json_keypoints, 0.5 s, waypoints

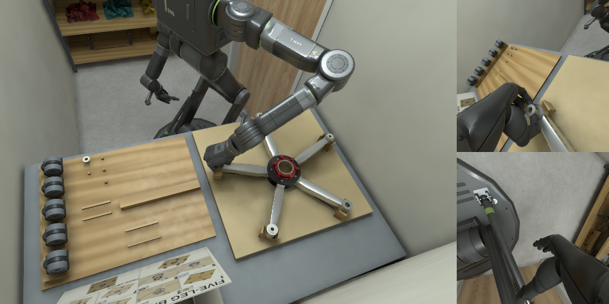R -42 -210 488, -65 53 -54, 3 -69 -72, 96, tips 15 -12 123, 21 106 124, 4 106 125, -12 107 122, -28 104 102. L 275 422 911, -9 13 -99, -61 77 15, 3, tips 18 -33 106, 19 -58 108, 7 -45 63, -10 -43 56, -22 -42 51. Base. Camera 687 720 1776, -46 -30 -84, -68 73 11
{"right": {"points": [36.2, -274.4, 553.2, -43.9, -170.3, 530.3, -40.0, -250.4, 446.5], "thumb": [15.1, -12.1, 123.1], "index": [21.1, 105.7, 124.2], "middle": [4.0, 106.4, 125.3], "ring": [-12.5, 106.7, 121.6], "little": [-28.0, 104.4, 102.2]}, "left": {"points": [285.8, 406.9, 1029.2, 268.2, 431.3, 912.5, 282.5, 413.3, 908.9], "thumb": [17.9, -33.2, 106.3], "index": [19.2, -57.8, 108.2], "middle": [6.6, -45.2, 62.8], "ring": [-9.9, -42.8, 55.9], "little": [-21.7, -41.5, 50.7]}, "base": [0.0, 0.0, 0.000]}

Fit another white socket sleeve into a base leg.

{"right": {"points": [36.2, -274.5, 553.0, -43.9, -170.4, 530.4, -40.1, -250.3, 446.4], "thumb": [14.9, -12.0, 123.1], "index": [21.1, 105.6, 124.3], "middle": [3.9, 106.3, 125.3], "ring": [-12.6, 106.7, 121.6], "little": [-28.2, 104.3, 102.2]}, "left": {"points": [285.9, 407.8, 1028.2, 272.8, 425.9, 909.9, 285.2, 410.3, 907.8], "thumb": [17.9, -39.1, 103.5], "index": [19.4, -50.0, 104.2], "middle": [6.6, -44.4, 63.5], "ring": [-10.1, -43.0, 55.7], "little": [-21.3, -41.5, 50.6]}, "base": [0.0, 0.2, 0.000]}
